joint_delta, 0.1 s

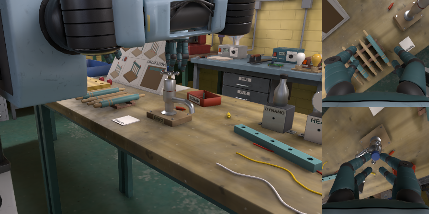R joints 95 24 -81 93 -85 101 -167, 462 -50 1037, 0 0 -100, 54 84 0, 16, tips 18 -16 131, 19 17 131, -19 16 131, -19 -16 131. L joints 95 79 -77 136 95 -79 110, 403 209 1049, 32 -25 -91, -62 -79 0, 81, tips 18 48 131, 19 -48 131, -19 -48 131, -19 48 131. Torso joints 685. Base. Camera -170 -652 1174, 65 69 -30, 73 -68 1

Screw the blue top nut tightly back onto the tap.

R500500500499500500500499t500501499i500497500m500496500r500504500 L500500500500500500500501t500500500i500500500m500500500r500500500
